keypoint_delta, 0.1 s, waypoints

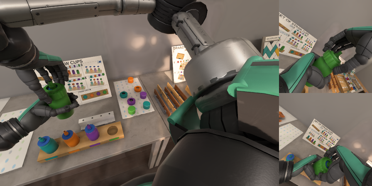R -255 221 243, -4 100 -2, -34 1 94, 55, tips 14 12 124, 21 81 126, 4 83 126, -13 77 122, -28 79 109. L -214 280 256, 94 11 32, 32 -1 -95, 11, tips 16 -27 122, 21 -59 123, 4 -47 121, -12 -54 121, -28 -67 108. Base. Head -44 42. Camera 613, 1 68 73, 100 -1 0

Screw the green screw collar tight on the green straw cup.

R501501501510500498491500500t501499500i500504500m500504500r500504500l500504500 L501500503497501504505500483t500476493i500510497m500501500r500504499l501502500 B500500500 E505500
